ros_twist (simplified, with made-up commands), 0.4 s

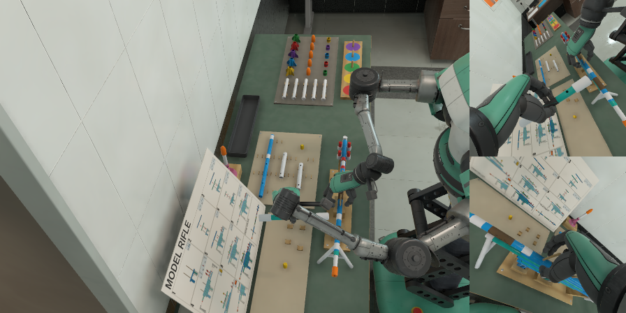R 426 75 942, 0 0 -100, 99 -12 0, 28, tips 15 24 124, 24 68 125, 6 68 125, -10 41 66, -22 40 59. L 573 216 1076, 0 1 -100, -1 100 1, 11, tips 15 -31 124, 23 -58 125, 6 -57 126, -9 -40 61, -20 -38 57. Base. Camera 540 981 2188, 15 -66 -74, -99 -9 -12

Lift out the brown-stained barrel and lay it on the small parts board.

right_twist: {linear: {x: 0.001, y: 0.000, z: -0.018}, angular: {x: 0.00, y: 0.00, z: 0.00}}
right_gripper: {position: 0.018}
right_thumb: {thumb_x: 0.000, thumb_y: 0.010, thumb_z: 0.000}
right_index: {index_x: 0.000, index_y: -0.016, index_z: 0.000}
right_middle: {middle_x: 0.000, middle_y: -0.018, middle_z: 0.000}
right_ring: {ring_x: 0.000, ring_y: 0.000, ring_z: 0.000}
right_little: {little_x: 0.000, little_y: 0.000, little_z: 0.000}
left_twist: {linear: {x: 0.000, y: 0.000, z: 0.000}, angular: {x: 0.00, y: 0.00, z: 0.00}}
left_gripper: {position: 0.000}
left_thumb: {thumb_x: 0.000, thumb_y: 0.000, thumb_z: 0.000}
left_index: {index_x: 0.000, index_y: 0.000, index_z: 0.000}
left_middle: {middle_x: 0.000, middle_y: 0.000, middle_z: 0.000}
left_ring: {ring_x: 0.000, ring_y: 0.000, ring_z: 0.000}
left_little: {little_x: 0.000, little_y: 0.000, little_z: 0.000}
cmd_vel: {linear: {x: 0.000, y: 0.000}, angular: {z: 0.000}}
